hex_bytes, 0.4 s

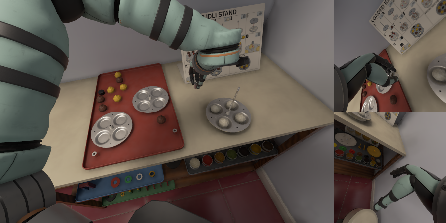R 455 435 -43, -9 100 -4, 38 7 92, 81, tips 13 -10 103, 18 89 104, 3 90 105. L 75 329 370, 0 100 -1, 30 0 -95, 9, tips 13 -27 104, 20 -49 105, 5 -49 105. Base. Head 22 41. Camera 508, -6 79 61, 100 8 0

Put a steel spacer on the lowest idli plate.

800800800800800800000800800800800800800800800800C52A486807F0801A80FFF800800800800800800800800800800800800800800
